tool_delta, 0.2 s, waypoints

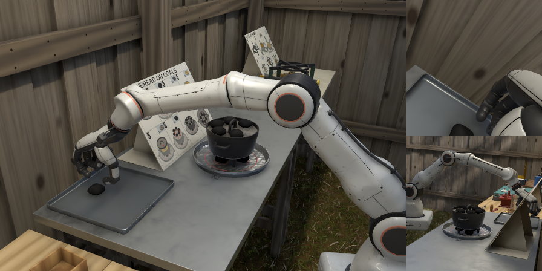R -304 596 965, 0 100 0, -89 0 46, 30, tips 23 31 156, 23 102 157, 9 62 105, -14 57 94, -30 56 85. Base. Camera 638, 1 42 91, 100 -2 0

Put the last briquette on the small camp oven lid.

R499500505500500500499t500501499i500500500m500500499r500500500l500500500 B500500500
